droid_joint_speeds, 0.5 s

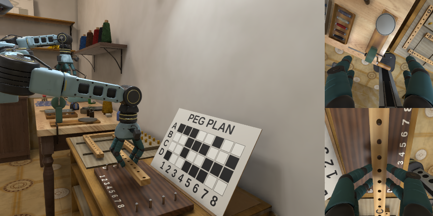R joints 102 123 -111 100 -98 80 6, 218 -616 88, 0 1 -100, -89 46 0, 23, tips 19 -19 130, 19 21 131, -19 21 131, -19 -19 130. L joints 117 31 -97 88 -67 97 -32, 479 110 339, 0 0 -100, 0 -100 0, 112, tips 19 66 131, 19 -66 131, -19 -66 131, -19 66 131. Torso joints 663. Base. Camera -326 -1101 383, 83 54 -15, 55 -84 4

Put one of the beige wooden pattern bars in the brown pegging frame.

[0.02, -0.03, -0.07, -0.21, 0.03, -0.08, -0.18, 0.92, 0.000, 0.000, 0.000, 0.000, 0.000, 0.000, 0.000, 0.000, 0.000, 0.000, 0.000, 0.000, 0.00, 0.00, 0.00, 0.00, 0.00, 0.00, 0.00, 0.00, 0.000, 0.000, 0.000, 0.000, 0.000, 0.000, 0.000, 0.000, 0.000, 0.000, 0.000, 0.000, -0.001, 0.000, 0.000, 0.000]
